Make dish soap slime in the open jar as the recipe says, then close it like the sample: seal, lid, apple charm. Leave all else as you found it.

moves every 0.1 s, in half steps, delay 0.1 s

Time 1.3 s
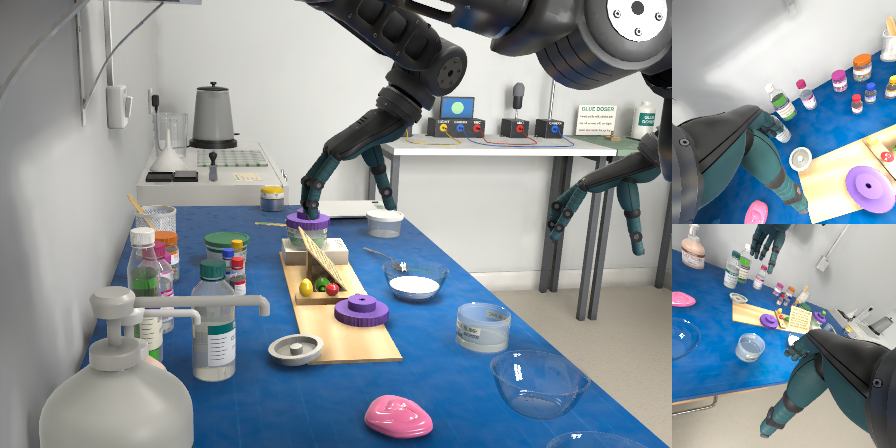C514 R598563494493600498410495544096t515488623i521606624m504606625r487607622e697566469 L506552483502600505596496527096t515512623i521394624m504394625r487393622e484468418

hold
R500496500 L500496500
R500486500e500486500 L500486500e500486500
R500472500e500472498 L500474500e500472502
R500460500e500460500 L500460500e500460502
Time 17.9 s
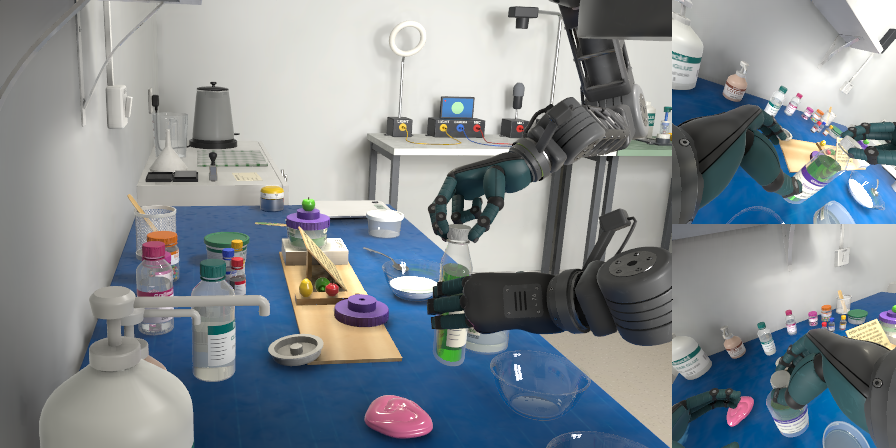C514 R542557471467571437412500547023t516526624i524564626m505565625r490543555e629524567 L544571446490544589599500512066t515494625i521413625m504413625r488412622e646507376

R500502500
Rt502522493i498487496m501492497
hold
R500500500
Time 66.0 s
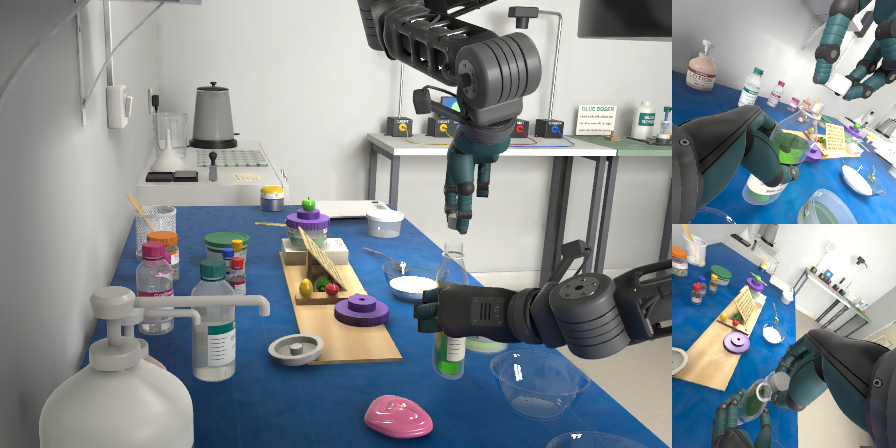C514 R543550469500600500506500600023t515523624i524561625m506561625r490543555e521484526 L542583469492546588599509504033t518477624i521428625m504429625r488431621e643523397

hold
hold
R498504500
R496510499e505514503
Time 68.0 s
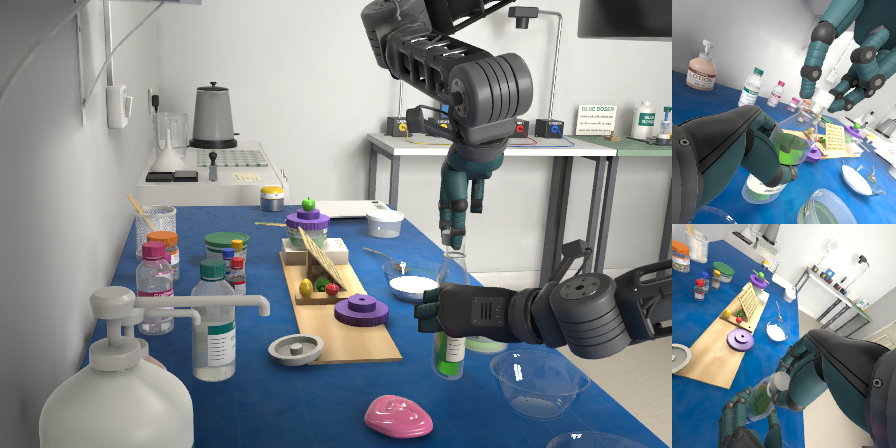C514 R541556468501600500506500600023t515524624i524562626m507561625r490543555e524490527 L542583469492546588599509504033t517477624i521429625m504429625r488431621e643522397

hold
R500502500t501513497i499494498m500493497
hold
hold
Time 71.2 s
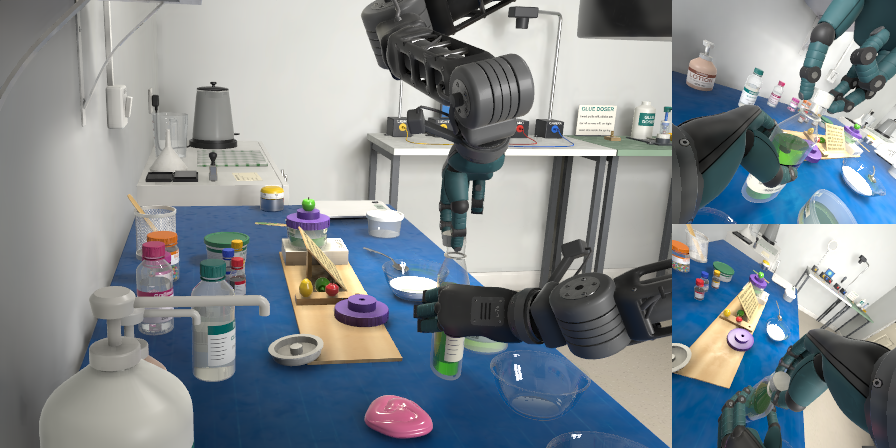C514 R541556468500600500506500600023t515523624i524561625m506561625r490543555e524491527 L542583469492546589599509504033t516477624i521429625m504429625r487430621e643522397

hold
R498502500t501516496m500493497 Lt502465487
R500504500t500513497i499494498m500494498
R500504500
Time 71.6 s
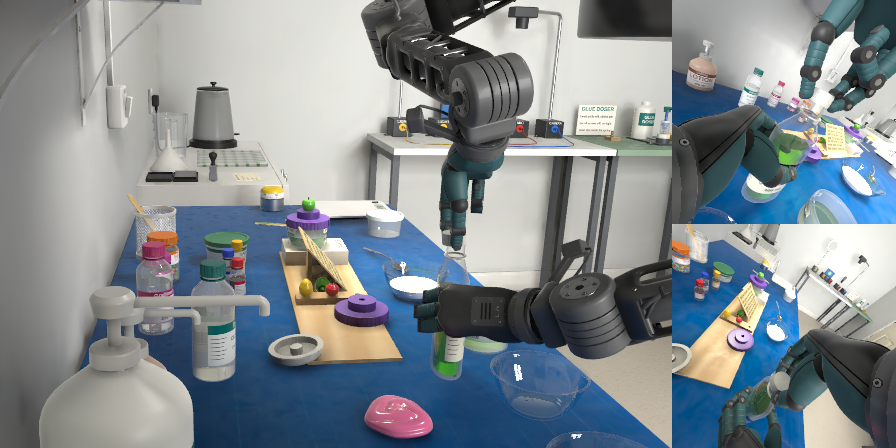C514 R541556468500600500506500600023t515523624i523562626m506561625r490543555e524490526 L542583469492546588599509504033t516477624i521429625m504429625r487430621e643522397

Rt500515497i499493498m500493498
Rt501516496i499492497m500492497
R500500500t501518496i499491497
hold
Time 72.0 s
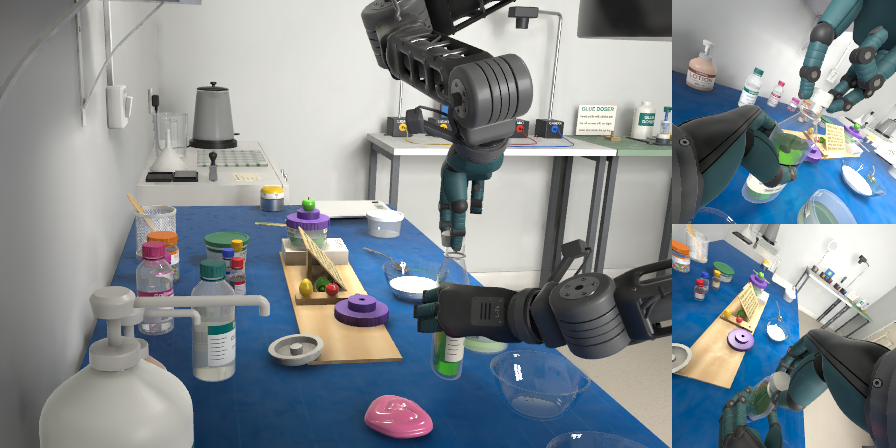C514 R541556468501600500506500600023t514523624i524561625m507561625r490543555e524490527 L542583469492546589599509504033t516477624i521429625m504429625r487430621e643522397

hold
R498504500t501516496i498493498m499493497
Rt501517496i498492498m499492497
R500504500t502518496
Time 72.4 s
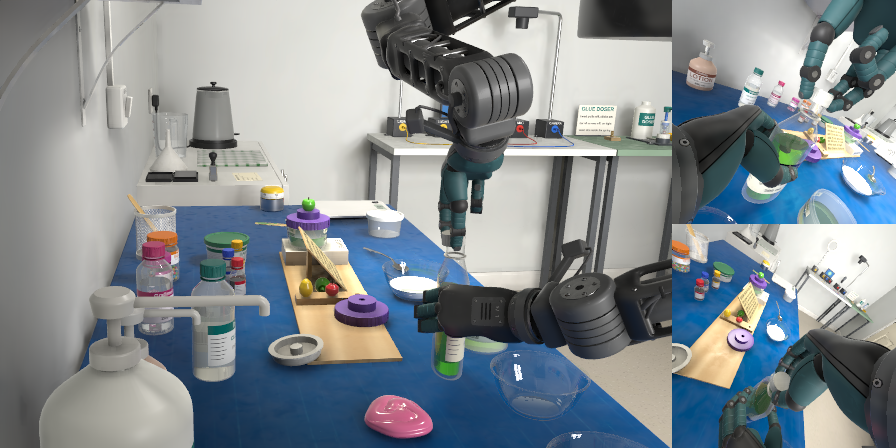C514 R541556468501600500506500600023t514523624i524561626m507561625r490543555e524490526 L542583469492546589599509504033t516477624i521429625m504429625r487430621e643522397

R500502502i499492497
R499500504
R498500501
hold
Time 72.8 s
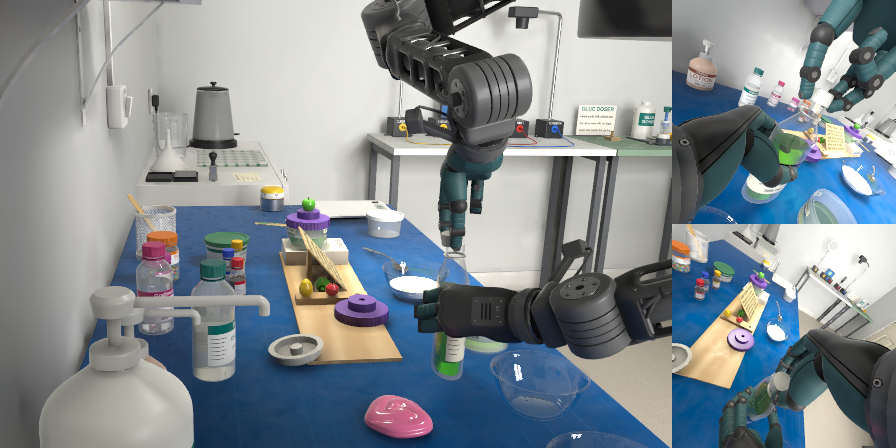C514 R541556468501600500506500600023t514523624i524561625m506561625r490543555e524490527 L542583469492546589599509504033t516477624i521428625m504429625r487430621e643522397

R500504500
hold
R500504502
R499502506
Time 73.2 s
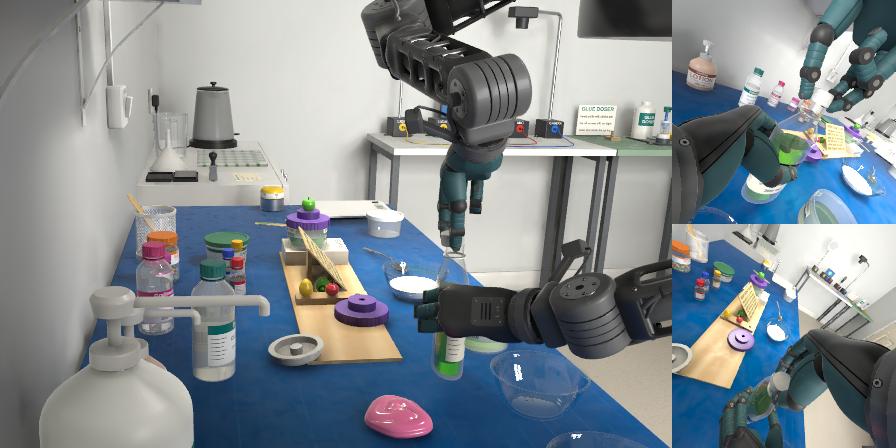C514 R541556468501600500506500600023t514523624i524561625m506561625r490543555e524490527 L542583469492546588599509504033t516477624i521428625m504429625r487430621e643522396

R500500508
R500502500
hold
hold
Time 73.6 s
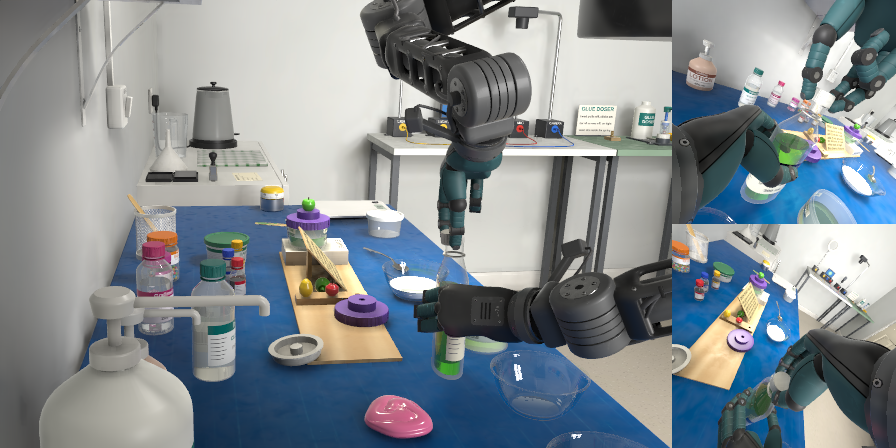C514 R541556468501600500506500600023t514523624i524561625m506561625r490543555e524490527 L542583469492546588599509504033t516477624i521428625m504429625r487430621e643522396

hold
hold
R500500502
R501498504
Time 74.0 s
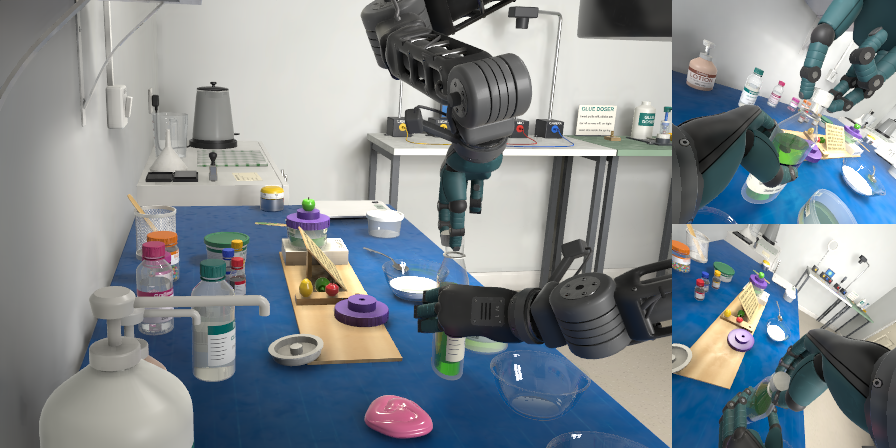C514 R541556468501600500506500600023t514523624i524561625m506561625r490543555e524490527 L542583469492546588599509504033t516477624i521428625m504429625r487431621e643522396

R503500507
R501500506t502516496i498493498m500493497
R501498502t502513497i499494498m500494498
R504498501t502515496i499493498m500493497
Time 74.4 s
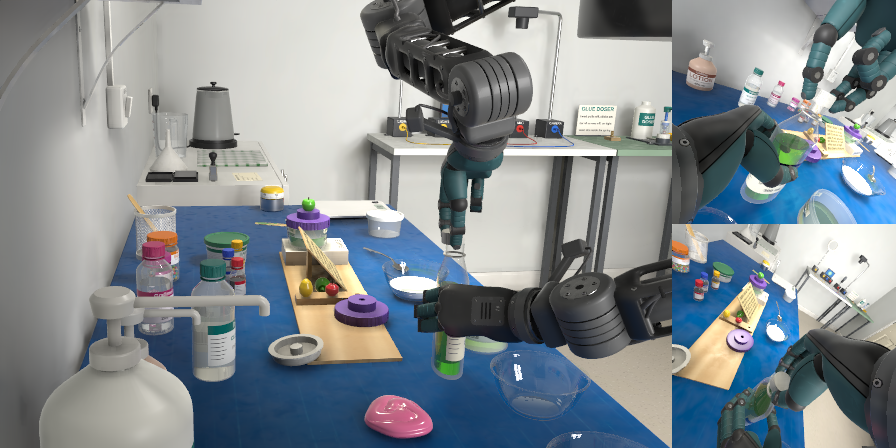C514 R541555469500600500506500600023t515523624i523561625m507561625r490543555e523490528 L542583469492546588599509504033t516477624i521428625m504429625r488430621e643522396

R504500499t502514497i499494498m499494498
R503498497t501513497
R501498496
hold
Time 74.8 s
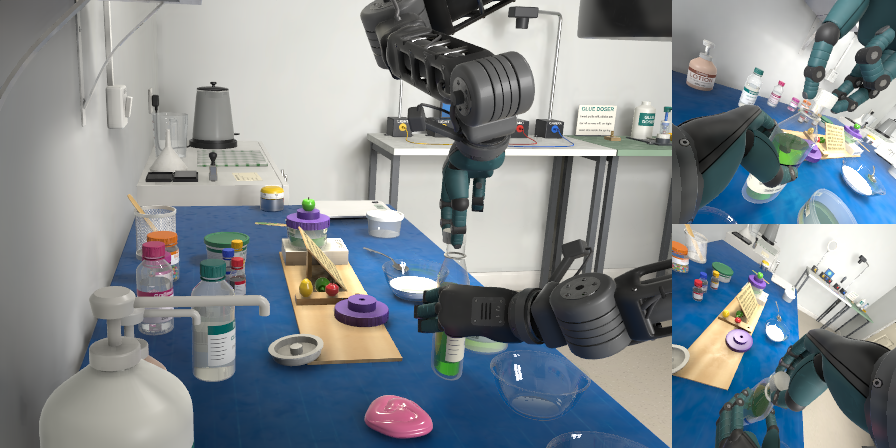C514 R542555469500600500506500600023t515523624i524562625m506561625r490543555e524490527 L542583469492546588599509504033t516477624i521429625m504429625r488430621e643522397

R500502500
R500504500
hold
R500504500
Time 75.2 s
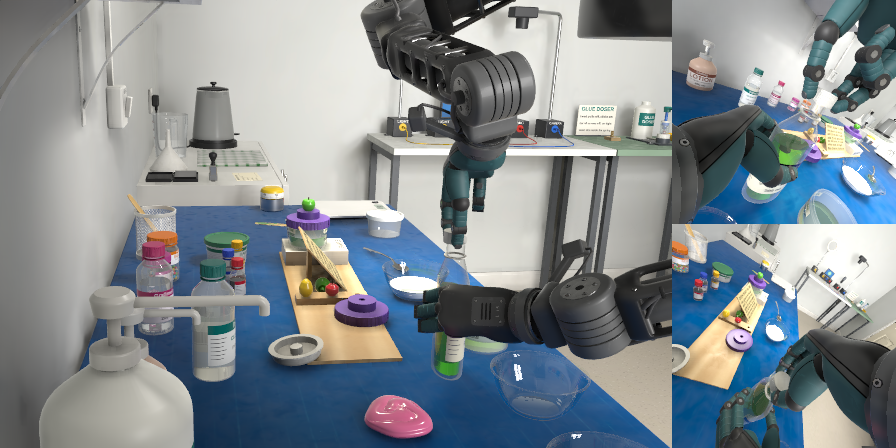C514 R542556468500600500506500600023t515523624i524562625m506561625r490543555e524491527 L542583469492546589599509504033t516477624i521429625m504429625r488430621e643522397

hold
R500504500
Rt500514497i499492498m500493497
R500502500t500516497m500492497
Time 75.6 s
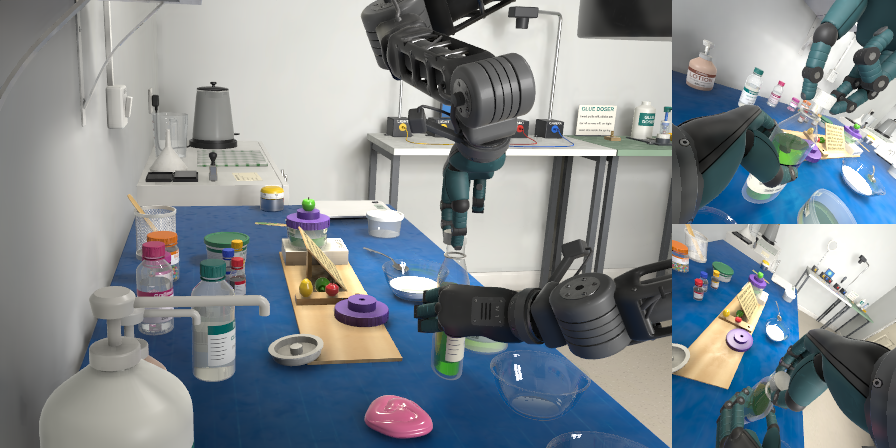C514 R542556468500600500506500600023t515524624i524562625m506561625r490543555e524491527 L542583469492546589599509504033t516477624i521429625m504429625r488430621e643522397

R501500496t500518496i498491497m500491496
hold
R500498498
R500496498t501515497i499492498m500492497
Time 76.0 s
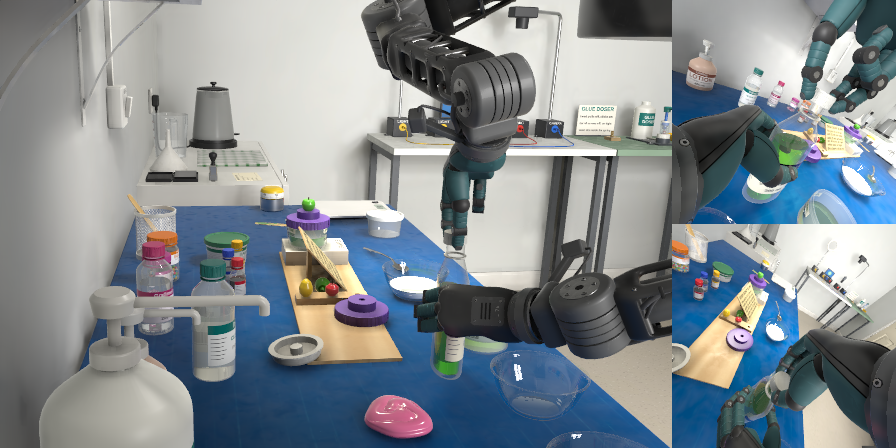C514 R542556468500600500506500600022t515524624i523562625m506561625r490543555e524491527 L542583469492546589599509504033t516477624i521429625m504429625r488430621e643522397

R499498498t500513497i499493498m500493497
R497498495
R497498497i499494498m500494497
hold
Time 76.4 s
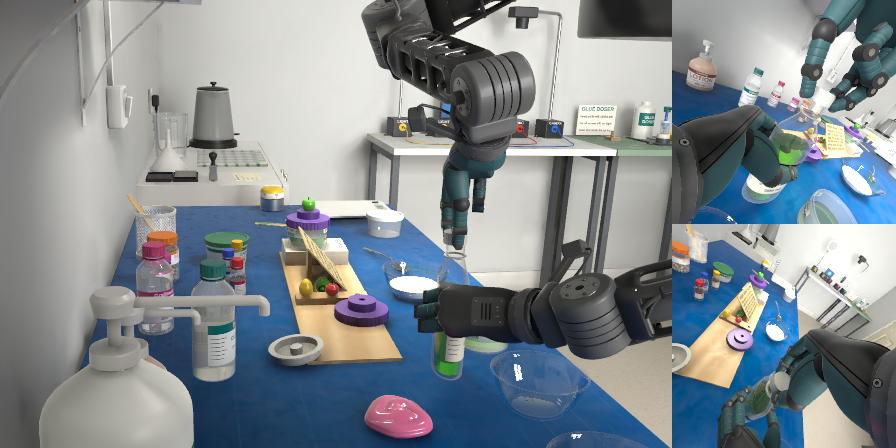C514 R541555467500600500506500600023t514523624i523562626m506561625r490543555e524490526 L542583469492546589599509504033t516477624i521429625m504429625r488430621e643522397

R500502500
hold
R500504500
hold
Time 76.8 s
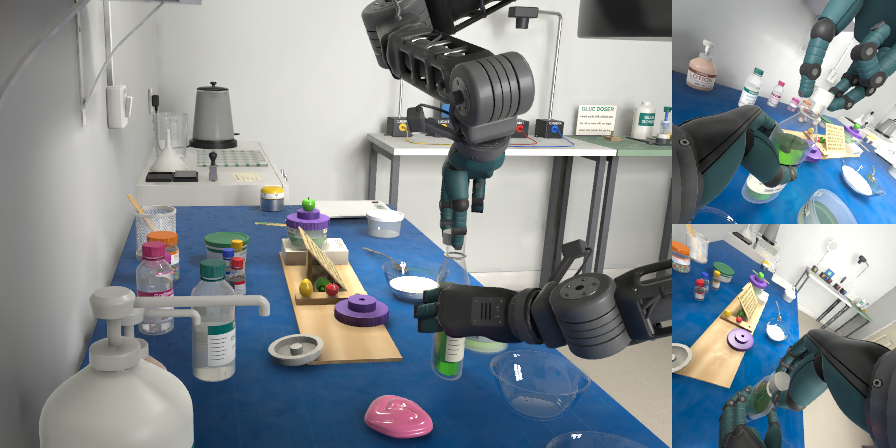C514 R541555467500600500506500600023t514523624i524562625m507561625r490543555e524490526 L542583469492546589599509504033t516477624i521429625m504429625r488430621e643522397

R500504500
hold
R501502502
Rt502515496i499493498m499493498
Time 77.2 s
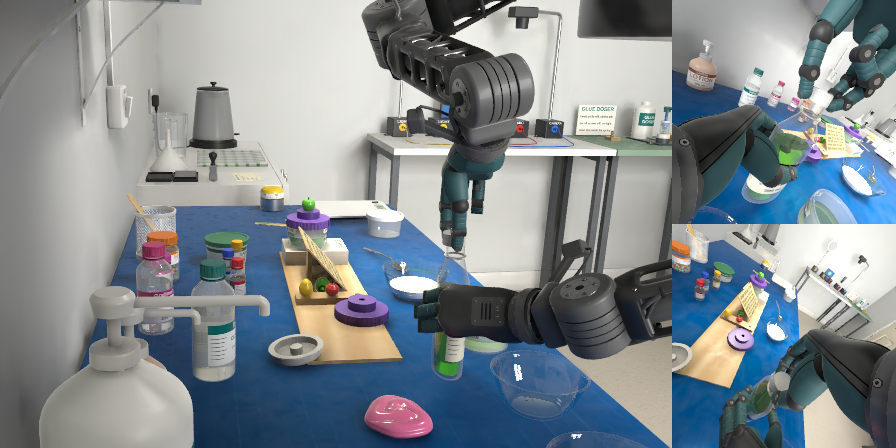C514 R541556467500600500506500600023t514523624i524561625m507561625r490543555e524491526 L542583469492546588599509504033t516477624i521429625m504429625r488430621e643522397

Rt502517496
R498498500t502519495i499492497m499492497
hold
R496498501t502518496
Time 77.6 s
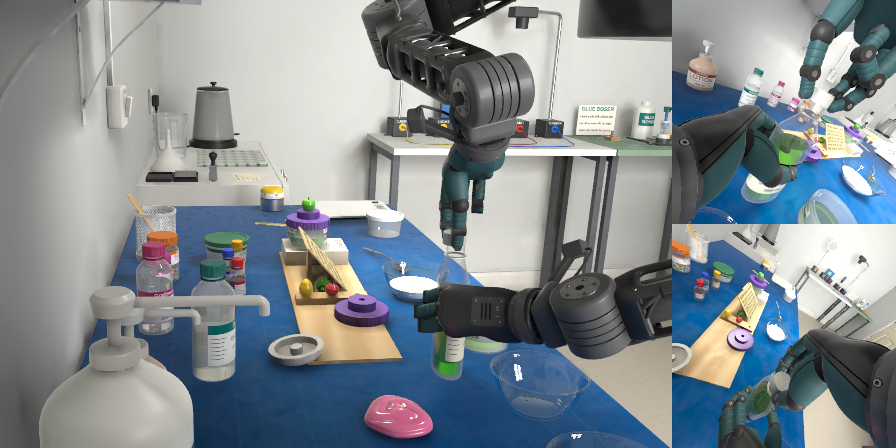C514 R541555467500600500506500600022t514524624i524561625m506561625r490543555e524490526 L542583469492546588599509504033t516477624i521429625m504429625r488430621e643522397

Rt501513498i498494499m500494498
hold
R500502502t501513497
Ri499493498
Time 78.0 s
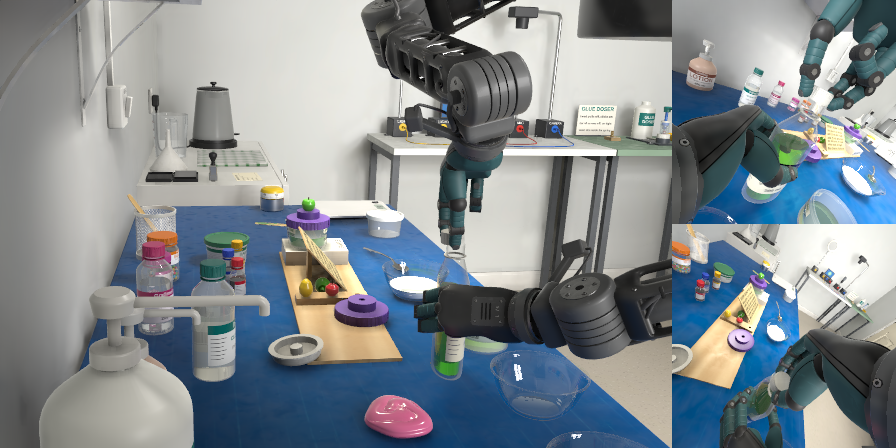C514 R541555468500600500506500600023t515523625i523562626m506561625r490543555e524490526 L542583469492546589599509504033t516477624i521429625m504429625r488430621e643522397

R500504500
hold
R500504500
Rt501514497m500493497
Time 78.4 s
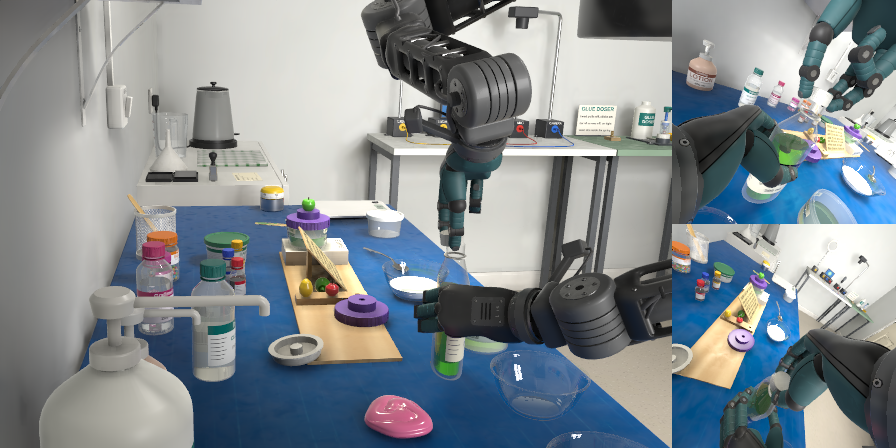C514 R541556468500600500506500600023t515523624i524562626m506561625r490543555e524490527 L542583469492546588599509504033t516477624i521429625m504429625r488430621e643522397

R500502498t501515496i499492497m500492497
R500498500t501517496i499491497
Rt501518496m500492497
R500502502
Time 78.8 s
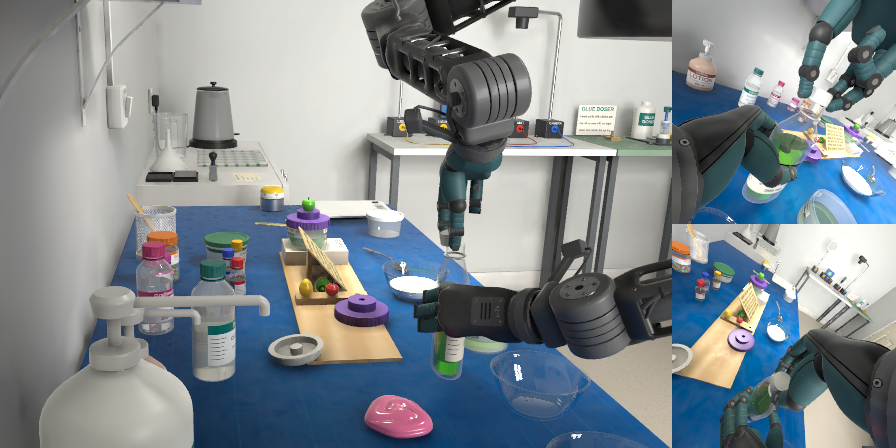C514 R541556468501600500506500600023t514523624i524561625m506561625r490543555e524490527 L542583469492546589599509504033t516477624i521429625m504429625r488430621e643522397

Rt501513497i498494498m500494498
R500504502
R500504500t501514497
Rt501516496i499493497m500493497
